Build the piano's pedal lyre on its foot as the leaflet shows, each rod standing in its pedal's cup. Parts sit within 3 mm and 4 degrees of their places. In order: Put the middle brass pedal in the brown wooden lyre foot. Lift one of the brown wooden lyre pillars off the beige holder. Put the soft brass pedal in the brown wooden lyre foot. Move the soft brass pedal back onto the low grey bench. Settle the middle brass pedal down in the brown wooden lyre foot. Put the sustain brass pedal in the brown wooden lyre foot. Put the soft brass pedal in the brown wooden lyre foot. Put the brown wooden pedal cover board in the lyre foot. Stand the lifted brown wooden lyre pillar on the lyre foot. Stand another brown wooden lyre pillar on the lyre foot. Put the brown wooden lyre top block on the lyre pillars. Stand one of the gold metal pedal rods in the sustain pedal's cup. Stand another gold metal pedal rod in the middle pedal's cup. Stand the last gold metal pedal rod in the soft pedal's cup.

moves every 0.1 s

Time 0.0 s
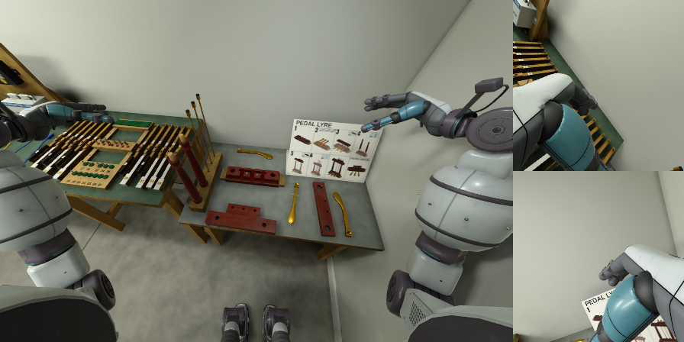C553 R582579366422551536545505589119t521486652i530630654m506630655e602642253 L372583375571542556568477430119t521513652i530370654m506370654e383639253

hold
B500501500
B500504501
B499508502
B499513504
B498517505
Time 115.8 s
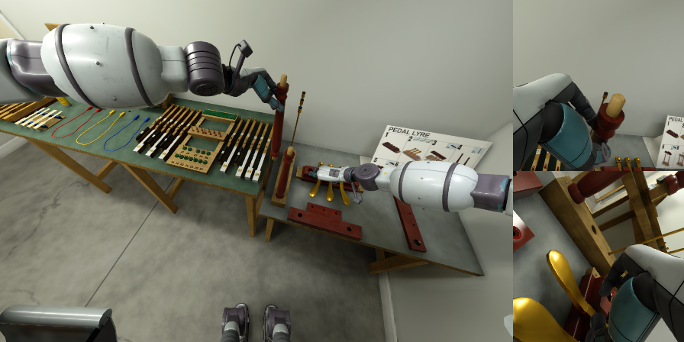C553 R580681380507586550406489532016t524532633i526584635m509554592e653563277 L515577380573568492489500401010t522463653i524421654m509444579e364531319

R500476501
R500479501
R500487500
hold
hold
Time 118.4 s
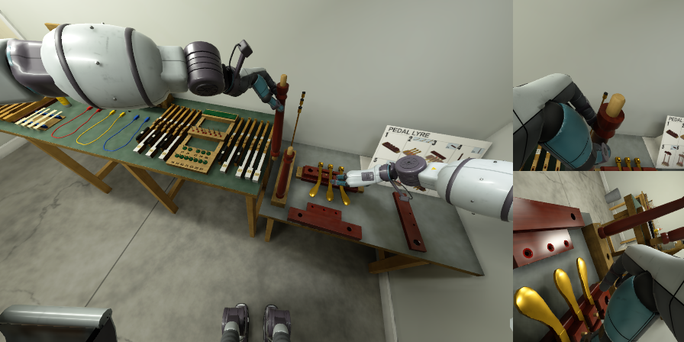C553 R600666364493584553401499489050t522510653i521606655m509554593e663554257 L515577381573568492489500401010t522463653i524421654m509444579e364531319

R524491480500481496500t500509500i501491500m500500497
R523491481501481495500t500501500i500499500m500500501
R523492483501482495500t500505500i500495500m500500499
R522493484501482495500t500497500i500504500m500500502
R521493485501481495500i500503500
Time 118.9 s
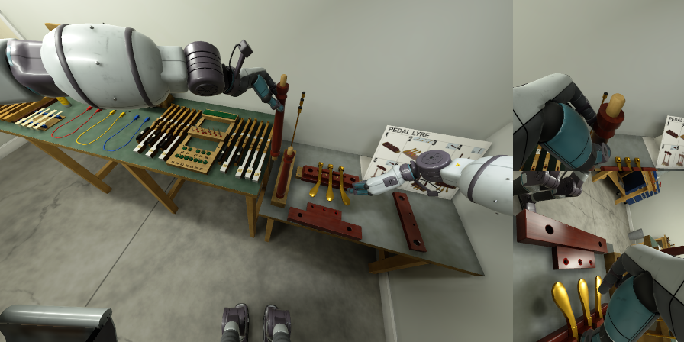C553 R612662354483584551410508457043t522515653i522601655m509554592e665551251 L515577381573568492489500401010t522463653i524421654m509444579e364531319

R520493485501481495500
R521494486501481494500
R520495487501481494500
R519495489501482494500
R518495489501482494500
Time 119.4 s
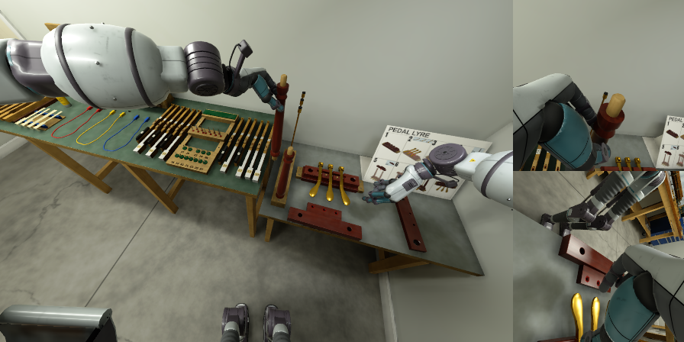C553 R622659346475585546430517430047t522512653i522604655m509554593e666549249 L515577381573568492489500401010t522463653i524421654m509444579e364531319

R518496490501481494500
R518497490501481494500
R518497491501482494500
R517497492501482494500e500495502
R517498492501482493500e500495503
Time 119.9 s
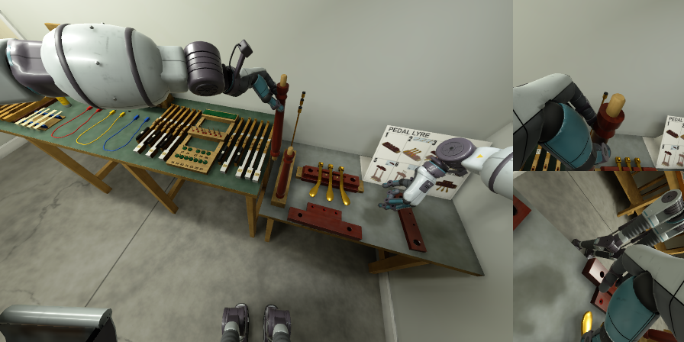C553 R632657340469587539459525412047t522512653i522604655m509554593e666548248 L515577380573568492489500401010t522463653i524421654m509444579e364531319

R517498493501482493500e500496502
R517499493501481493500
R516499494501481493500
R516500494501482493500
R516500495501482493500
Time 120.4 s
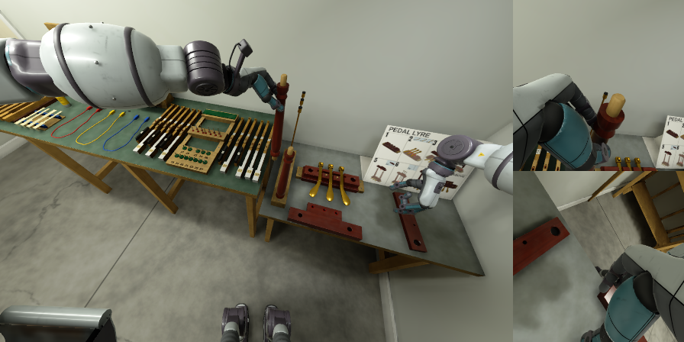C553 R640656336468590531490529405047t522512653i522604655m509554593e666546248 L515576380573568492489500401010t522463653i524421654m509444579e364531318

R516501495500482493500
R516501496501482493500
R516501496501482492500
R516502496501482492500
R516503496500482493500
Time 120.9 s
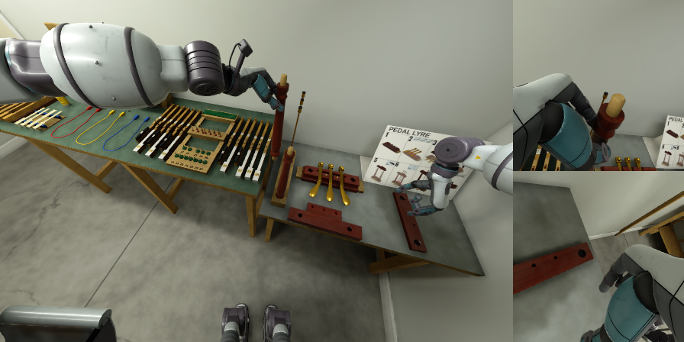C553 R649657333471593521528529409047t522512653i522604655m509554593e666546248 L515576380573568492489500401010t522463653i524421654m509444579e364531318

R516503496500482493500
R516503497500482492500
R516504497500483492500
R516505497500483493500
R516506497500482493500
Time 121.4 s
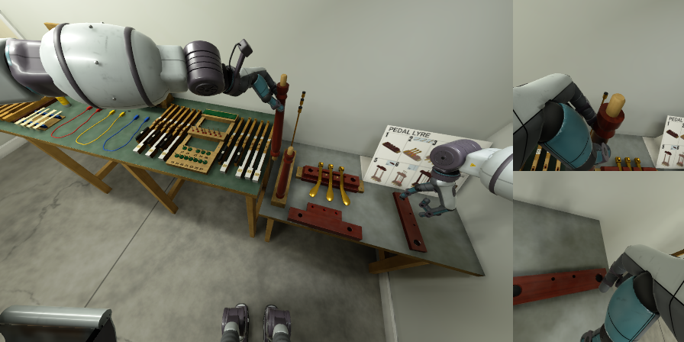C553 R658659331478597512559523423047t522512653i522604655m509554593e666546247 L515576380573568492489500401010t522463653i524421654m509444579e364531318

R516507497500482493500
R516508498500482492500e500499499
R516509498500482492500e500499499
R515510499500482493500e500500499
R515513497499483493500
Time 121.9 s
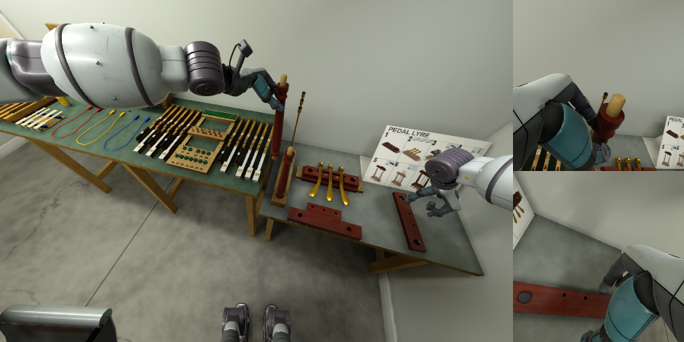C553 R667664330487599505584513447047t522512653i522604655m509554593e666547246 L515577381573568492489500401010t522463653i524421654m509444579e365531319

R515515498499483493500
R514517498500483493500
R512521498500483493500
R509523498500485494500
R505522499500489496500
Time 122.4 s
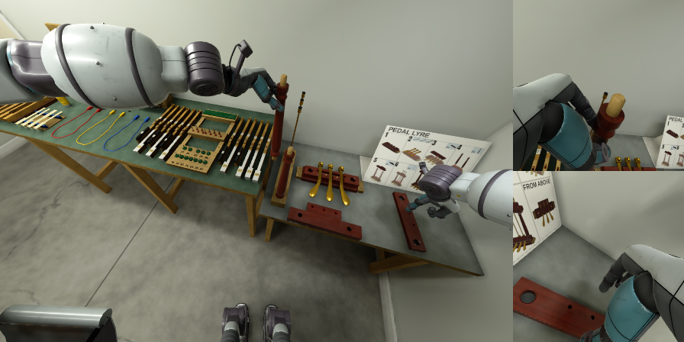C553 R674672329498600501596503472047t522512653i522604655m509554593e666549246 L515577381573568492489500401010t522463653i524421654m509444579e364531319

R503518500500493498500
R501510500
R500503500
hold
hold
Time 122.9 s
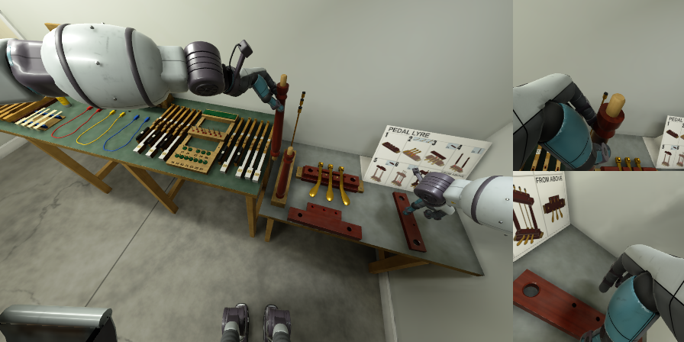C553 R675678328500600501598500480047t522512653i522604655m509554593e666550247 L515577381573568492489500401010t522463653i524421654m509444579e364531319

R500507500
R500514500500500499500
R500520500
R500520501
R499519500501501500500 Lt505475492
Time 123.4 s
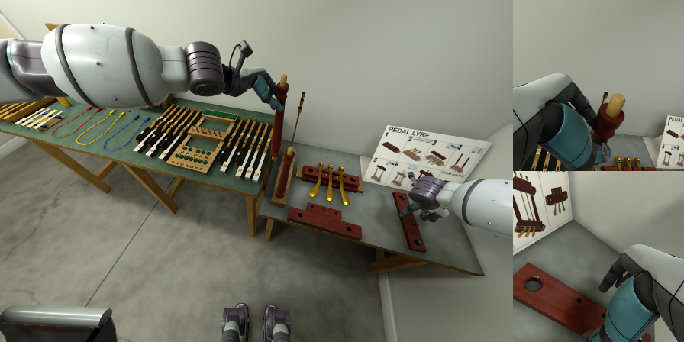C553 R675685328501600501598499480047t522512653i522604655m509554593e664553251 L515577381573568492489500401010t522463653i524421654m509444579e364531319

R499516499e497504511
R500513499
R500510501
R500506500
hold
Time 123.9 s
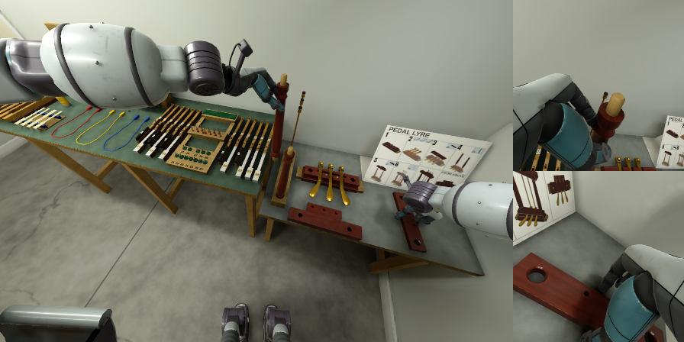C553 R675691328501600501598499480047t521512653i522604655m509554593e663555256 L515576380573568492489500401010t523463653i524421654m509444579e364531318

hold
hold
Rt500504500i500497500
Rt500505500i500495500
Rt500505500
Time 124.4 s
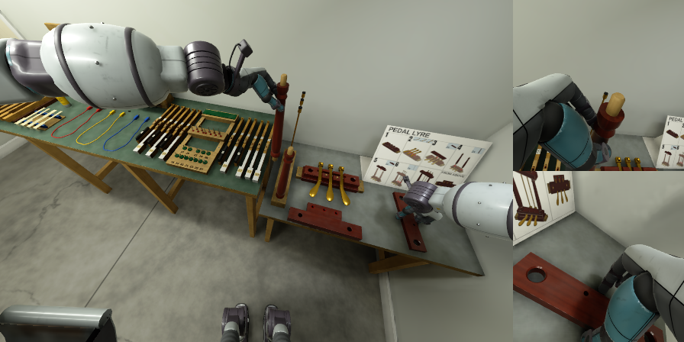C553 R675691328501600502598499480043t521515653i522601655m509554593e663555255 L515576380573568492489500401010t523463653i524421654m509444579e364531319

Rt500504500i500495500
Rt500504500i500495500
Rt500504500i500495500
Rt500504500i500495500
Rt500499500i500495500
Ri500495500
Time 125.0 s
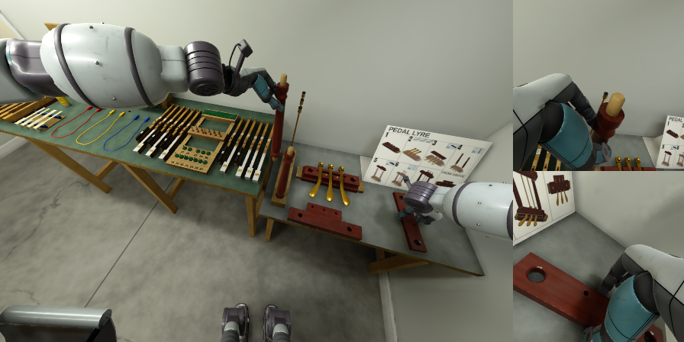C553 R675691328501600501598499480036t521518653i521595655m509554593e663555255 L515576380573568492489500401010t523463653i524421654m509444579e364531319

Rt500509499i501491499m500500498
Rt501520497i502483497m500499496
Rt502528495i504476495
Rm500500496
Rt502528495i504474494m500500496
Rm500500496
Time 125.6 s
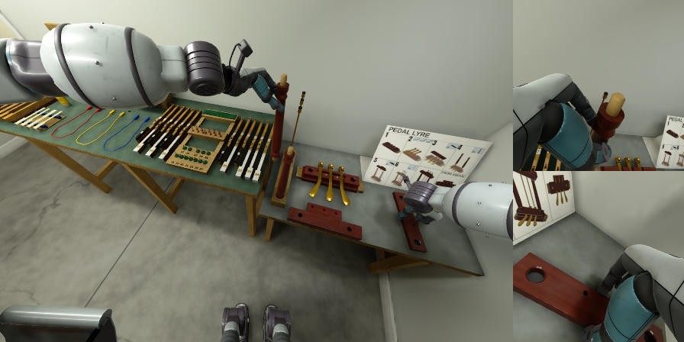C553 R675691328501600501598499479032t521521653i522593655m509554587e663555256 L515576380573568492489500401010t523463653i524421654m509444579e364531319

Rm500500496
hold
R500498500m500500496
R500492500
R500486501500501500500m500500496
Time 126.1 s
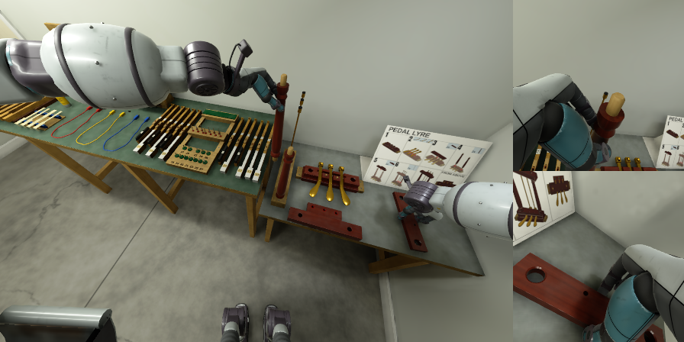C553 R675690328501600501598499480032t521521653i522593655m509554582e663554255 L515577380573568492489500401010t523463653i524421654m509444579e364531318

R499481501500502500500
R494478503499506500500m500501498
R488475507500510499500
R480477512500514498500
R473483516499517498500
